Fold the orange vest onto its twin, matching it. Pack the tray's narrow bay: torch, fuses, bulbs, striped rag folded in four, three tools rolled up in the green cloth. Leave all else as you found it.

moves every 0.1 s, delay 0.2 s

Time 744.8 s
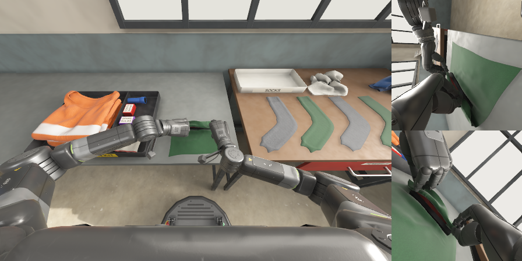C555 R522631345500577564476438574000t518546622i522557627m508553626r487547622l473549610e603608269 L484628342500571570401490510000t514456624i522448626m504455623r487453622l472451609e390590281 E500552

hold
hold
hold
L500499499501499500500
L499499499
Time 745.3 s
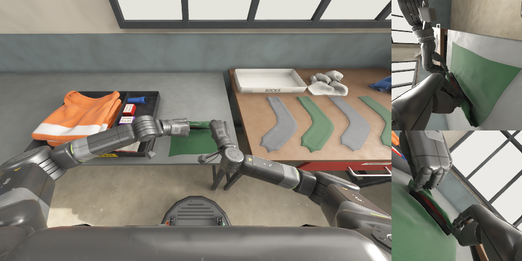C555 R522631345500577564476438574000t518546622i522557627m508553626r487547622l473549610e603608269 L484628342500571570401490510000t514456624i522447626m504456623r487453622l472451609e390590281 E500552

L497499498502500500500
L495500497502500500500
L495500496503500500500
L494501496503500500500
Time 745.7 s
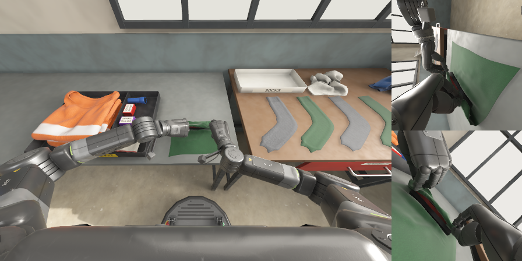C555 R522631345500577564476438574000t518546622i522557627m508553626r487547622l473549610e603608269 L483628342500570572401490509000t514456624i522447626m504456623r487453622l472451609e390590280 E500552

L494501497503500500500
L495501497503500499500
L495502498504500500500
L495503498504500500500
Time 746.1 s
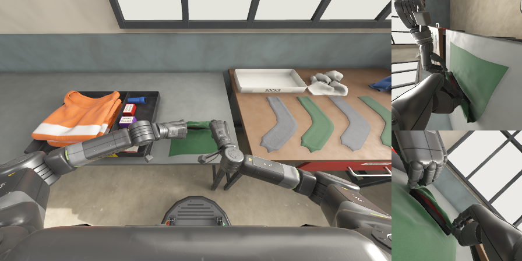C555 R522631345500577564476438574000t518546622i522557627m508553626r487547622l473549610e603608269 L481629341500567574401490509000t514456624i522447626m504456623r487453622l472451609e388590277 E500552

L495503498504500500500
L496503499503500500500
L497502500503500500500
L499502500
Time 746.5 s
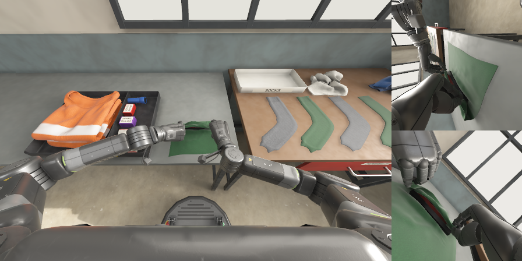C555 R522631345500577564476438574000t518546622i522557627m508553626r487547622l473549610e603608269 L479630341500563578401489508000t514455624i522447626m504456623r487454622l472451609e386591274 E500552

hold
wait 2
L499499499
L497500499
L495500500
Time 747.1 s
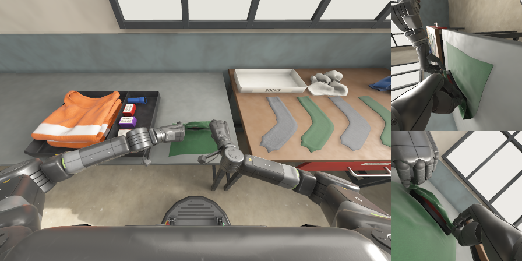C555 R522631345500577564476438574000t518546622i522557627m508553626r487547622l473549610e603608269 L478631341500561579401489508000t514455624i522447626m504457623r487453622l472451609e386592272 E500552

L494500500i496530484
L494500500
L495500500
L495500500
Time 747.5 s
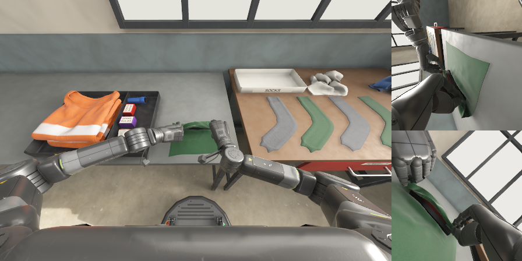C555 R522631345500577564476438574000t518546622i522557627m508553626r487547622l473549610e603608269 L477631341500561579401489508000t514455624i522447626m504457623r487454622l472451609e385591272 E500552

L495500500
L495499500
L495500499
L495500499
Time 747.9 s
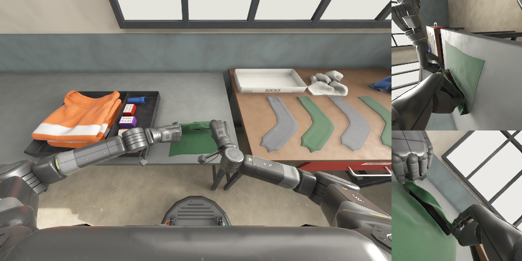C555 R522631345500577564476438574000t518546622i522557627m508553626r487547622l473549610e603608269 L474631341500561579401489508000t514455624i522447626m504456623r487454622l472451609e383590270 E500552

hold
L499499500
hold
L501499500500499500500
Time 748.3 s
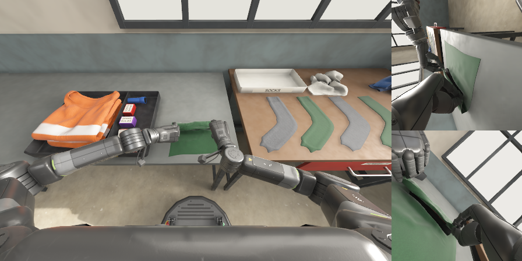C555 R522631345500577564476438574000t518546622i522557627m508553626r487547622l473549610e603608269 L473632341500561579401489508000t514455624i522447626m504456623r487454622l472451609e382589269 E500552

hold
hold
hold
hold
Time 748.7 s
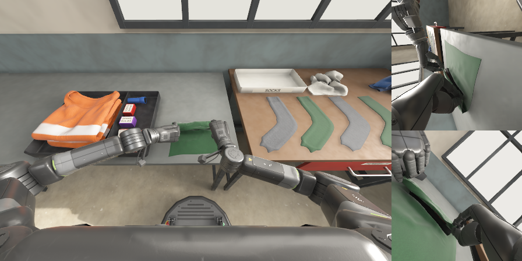C555 R522631345500577564476438574000t518546622i522557627m508553626r487547622l473549610e603608269 L473631341499561579401489507000t514455624i522447626m504456623r487454622l472451609e382589269 E500552

L499500499
R501500498 L498500498499500500500
R501501497 L498501497
R501501497 L498501497498501501500
R501502498 L498502497497501501500
R501503498 L498502499497500500500
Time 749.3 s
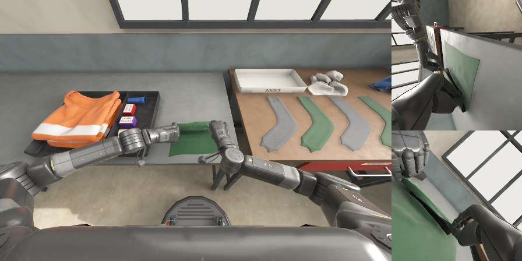C555 R522631344500577564476438574000t518546622i522557627m508553626r487547622l473549610e604608269 L472632340499562578401489508000t514455624i522447626m504456623r487454622l472451609e382589269 E500552

R501503498499500500500 L499503500496500500500
R501503499497500500500 L499503500496500500500
R501498500499500500500 L501498500502500500500
hold
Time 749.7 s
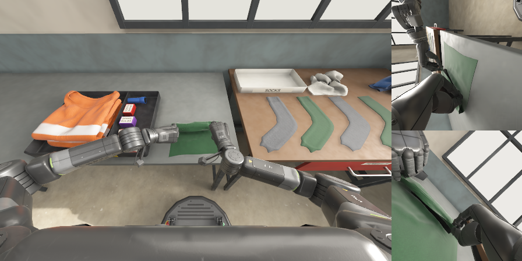C555 R522632343500578563476439575000t518546622i522557627m508553626r487547622l473549610e604608268 L471633339500566575401489509000t514455624i522447626m504456623r487454622l472451609e381587270 E500552

L501497499502500500500
hold
hold
hold
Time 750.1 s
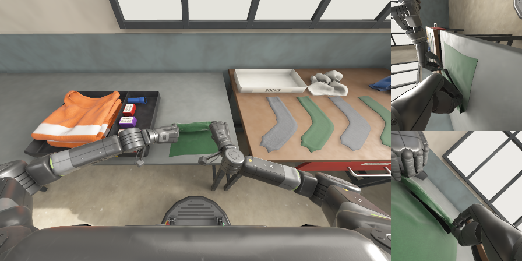C555 R522632344500577563476438575000t518546622i522557627m508553626r487547622l473549610e604608268 L472633339500564577401489509000t514455624i522447626m504456623r487454622l472451609e381588269 E500552

R501500500498500500500 L500500500499500500500
R501501500497500500500 L501501501498500500500
R501501500496500500500 L502502501497500500500
R500502501496500500500 L503502502497500500500
R500503501496500500500 L503502502497500500500
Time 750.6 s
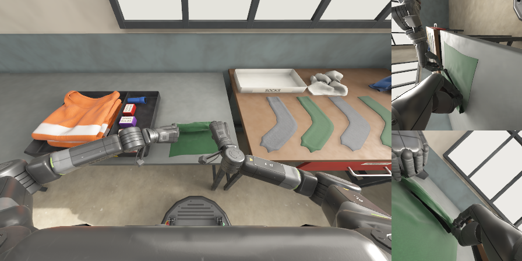C555 R522632344500579561476441577000t518546622i522557627m508553626r487547622l473549610e604608269 L472633340500566575401489509000t514455624i522447626m504456623r487454622l472451609e381587270 E500552

R500503501496500500500 L503502502497500500500
R500502500 L503501501497500500500
R500499499501500500500 L500499499500500500500
L499498499
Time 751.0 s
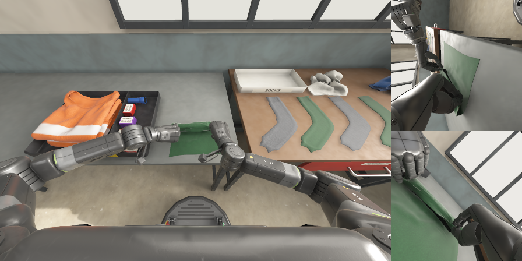C555 R522633344499582557476445580000t518546622i522557627m508553626r487547622l473549610e604607270 L473635340500569572401490509000t514455624i522447626m504456623r487454622l472451609e383587273 E500552

hold
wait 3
Rt503534477i496471485 Lt508458473i496529485r500499500
Rt501524486i497479490m497491494r500505500l499505500 Lt506470483i497520490m501502497r500495500l499495500
Rt498501498i498496497m496504499r500513500l498510501 Lt502497496i498502497m500488501r500490500l499490501
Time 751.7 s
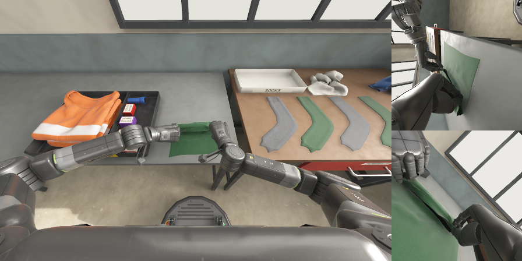C555 R522633344500581558476444579000t518546622i522557627m508553626r487547622l473549610e604608269 L473634340500568573401490509000t514455624i522447626m504456623r487453622l472451609e382587272 E500552

Rt496483503i498508499m498511499r499518501l499517501 Lt501517501i499487500m500481502r499483500l499483501
Rt496480503i497510499m498513500r501511499l500515500 Lt501520501i499487499m499485502r501488500l500488500
Rt498480503i498510499m499510500r500508499l501509499 Lt501520502i499489499m500485502r501490500l501494499
Rt499493501i498504500m499504500 Lt500507501i500496500m500493501l501495499
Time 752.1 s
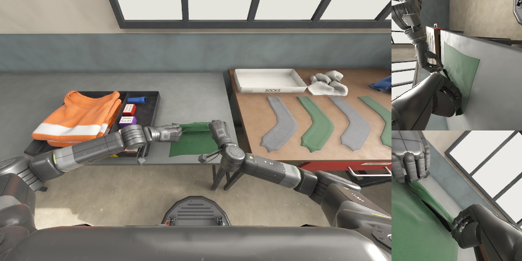C555 R522633344500581558476444579008t516538623i522561626m505561625r487562622l471563611e604608269 L473634340500568573401490509006t515462623i521439626m504443624r487440622l471438610e382587272 E500552

Rt500499500i499500500r500503500 Li500499500
Rm500499500 Lt500498500i500502500
hold
Rt500501500 Li500501500
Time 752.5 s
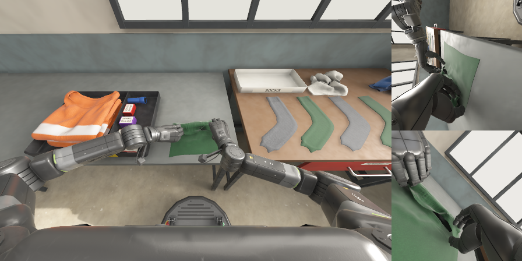C555 R522633344500581558476444579025t515527624i521567625m504567625r488567621l472568610e604608269 L473634340500568573401490509026t515474625i521433625m504433625r488433622l472431609e382587272 E500552

hold
hold
hold
R501498498 L501498498
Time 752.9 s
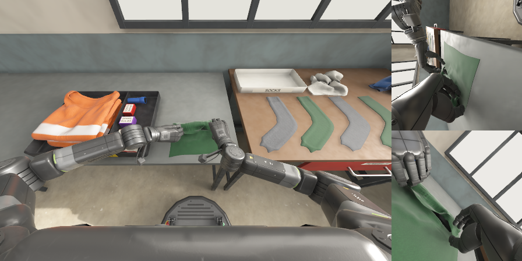C555 R522633344500581558476444579024t515527624i521566625m504566625r488567621l472568610e604608269 L473634340500568573401490509024t515473624i521434625m504433625r488433622l472431609e382587272 E500552

R501497496 L501496496
R501495493499500500500 L501493493499499499500
R501493491 L501492491498498499500
R500491488498500500500 L502490489497497498500
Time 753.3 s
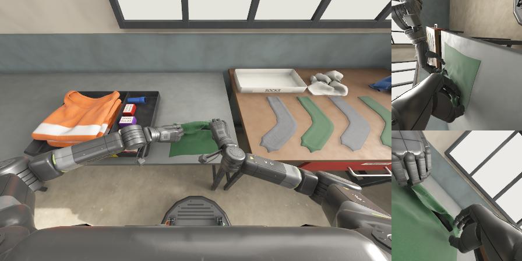C555 R522633343500581558476444579024t515527624i521566625m504566625r488567621l472568610e604607269 L473633339500569573401490509024t515473624i521434625m504433625r488433622l472431609e382587272 E500552

R500490486496500499500 L502488488496496497500
R500489485495500499500 L501487488494494495500
R500488486494500500500 L500487490492492495500
R500489488493501500500 L500488492491491494500
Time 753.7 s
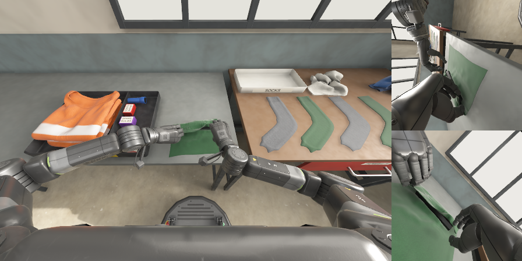C555 R522629338500584555475447581024t515527624i521566625m504566625r488567621l472568610e605607269 L473630335499572569400494505024t515473624i521434625m504433625r488433622l472431609e381587270 E500552

R500490491492501500500 L501489493490490494500
R500493493492501500500 L501491494490489493500
R501494493492500500500 L501492496490489493500
R501494494492500500500 L500493497490489493500
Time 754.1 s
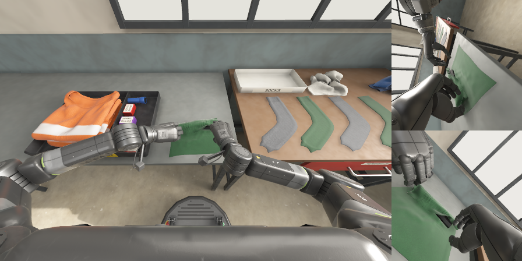C555 R522625333501589545476456587024t515527624i521566625m504566625r488567621l472568610e604606271 L473625331497581558401503490024t515473624i521434625m504433625r488433622l472431609e381587270 E500552

R501494495492501500500 L500494498491490493500
R500496496493501501500e498495509 L500495499493491493500
R500497498494500501500 L499496500494492494500
R500497499496500500500 L499497500495494495500
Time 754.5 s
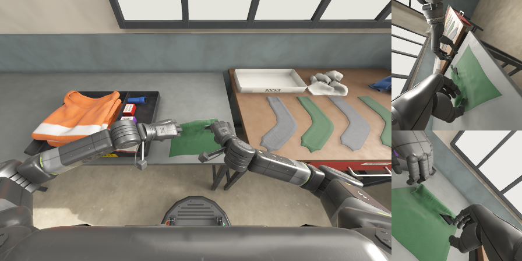C555 R522624330501593536477465591024t515527624i521566625m504566625r488567621l472568610e604605273 L473623330498588548403510477024t515473624i521434625m504433625r488433622l472431609e381587270 E500552

R500498499497500500500 L500498500496496496500
hold
hold
hold
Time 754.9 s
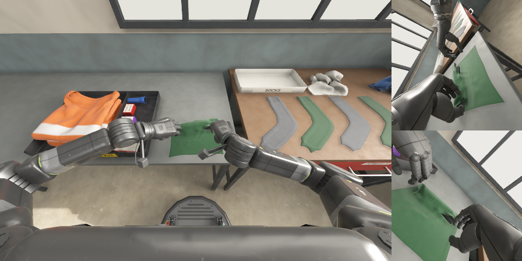C555 R522623330500595531477470592024t515527624i521566625m504566625r488567621l472568610e604603275 L473623329500591542406514469024t515473624i521434625m504433625r488433622l472431609e381588269 E500552

hold
hold
hold
R501500500
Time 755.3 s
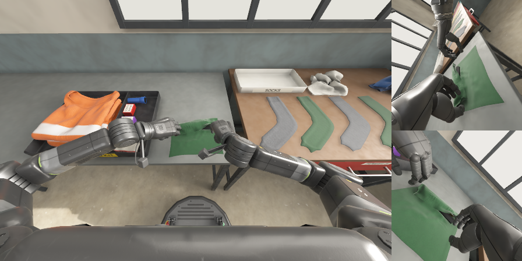C555 R522623330500595531477470592024t515527624i521566625m504566625r488567621l472568610e604603275 L473623329500591542406515469024t515473624i521434625m504433625r488433622l472431609e381588269 E500552

hold
hold
hold
hold
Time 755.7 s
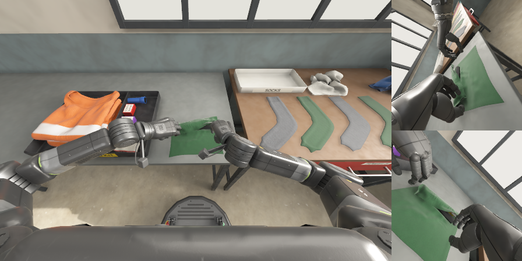C555 R522623330500595531477470592024t515527624i521566625m504566625r488567621l472568610e604603275 L473623329500591542406515469024t515473624i521434625m504433625r488433622l472431609e381588269 E500552

R500499500
hold
hold
hold
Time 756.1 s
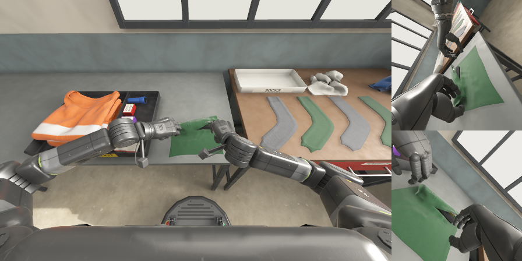C555 R522623330500595531477470592024t515527624i521566625m504566625r488567621l472568610e604603275 L473623329500591542406515469024t515473624i521434625m504433625r488433622l472431609e381588269 E500552

hold
hold
hold
hold
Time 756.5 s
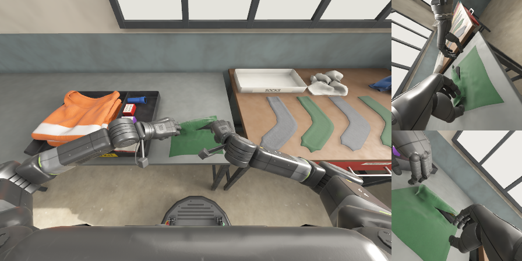C555 R522623330500595531477470592024t515527624i521566625m504566625r488567621l472568610e604603275 L473623329500591542406515469024t515473624i521434625m504433625r488433622l472431609e381588269 E500552

hold
hold
hold
hold
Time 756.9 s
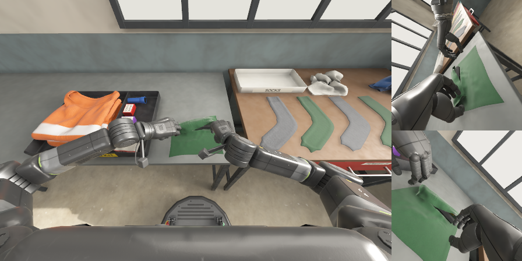C555 R522623330500595531477470592024t515527624i521566625m504566625r488567621l472568610e604603275 L473623329500591542406515469024t515473624i521434625m504433625r488433622l472431609e381588269 E500552

hold
hold
hold
hold
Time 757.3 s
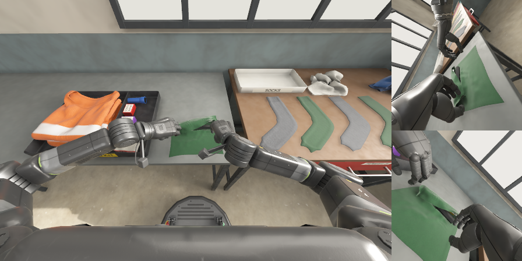C555 R522623330500595531477470592024t515527624i521566625m504566625r488567621l472568610e604603275 L473623329500591542406515469024t515473624i521434625m504433625r488433622l472431609e381588269 E500552

hold
hold
hold
hold
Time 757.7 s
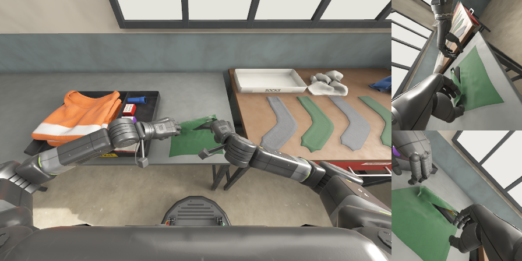C555 R522623330500595531477470592024t515527624i521566625m504566625r488567621l472568610e604603275 L473623329500591542406515469024t515473624i521434625m504433625r488433622l472431609e381588269 E500552

hold
hold
hold
hold
